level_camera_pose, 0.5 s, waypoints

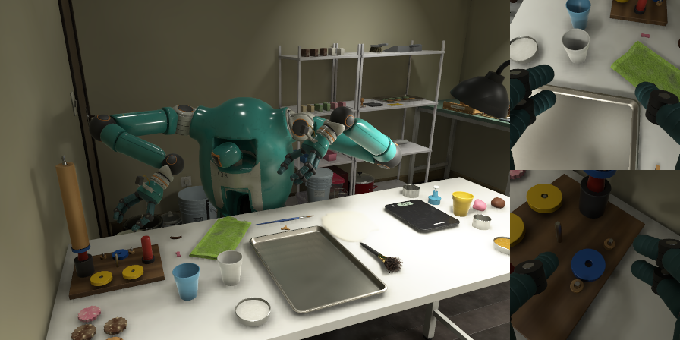R -408 534 1074, -55 59 -60, -81 -18 56, 60, tips 0 -39 145, 12 38 147, -12 38 147. L 90 386 1064, -71 61 -36, -44 1 90, 65, tips 0 42 145, 12 -40 146, -12 -40 146. Base. Camera 652, -1 33 94, 100 3 0
R398633519445559440419482556060t500500500i500500500m500500500 L522596516429561464456501590065t500500500i500500500m500500500 B500500500

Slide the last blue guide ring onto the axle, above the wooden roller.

R392655512446559440419483556058t500501500i500499500 L522596516429561464456501590066
